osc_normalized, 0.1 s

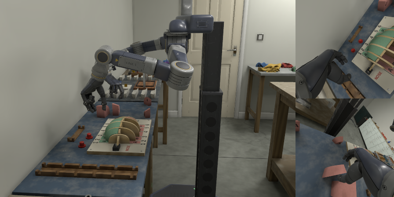R 454 -95 98, 0 7 -100, -88 47 4, 55, tips 15 12 125, 24 82 125, 6 82 126, -10 40 66, -21 39 59. L 413 460 202, -24 8 -97, -91 33 26, 40, tips 15 -19 125, 24 -74 126, 6 -74 126, -10 -40 66, -21 -39 60. Base. Camera 101 1523 553, 9 -96 -27, -100 -9 -1

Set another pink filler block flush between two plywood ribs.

[0.002, -0.004, -0.013, 0.064, -0.026, 0.206, -0.15, 0.000, 0.000, 0.000, 0.000, 0.000, 0.000, 0.000, 0.000, 0.000, 0.000, 0.000, 0.000, 0.000, 0.000, 0.000, 0.000, 0.000, 0.000, 0.000, 0.000, 0.000, 0.18, 0.000, 0.000, 0.000, 0.000, 0.000, 0.000, 0.000, 0.000, 0.000, 0.000, 0.000, 0.000, 0.000, 0.000, 0.000, 0.000, 0.000, 0.000]
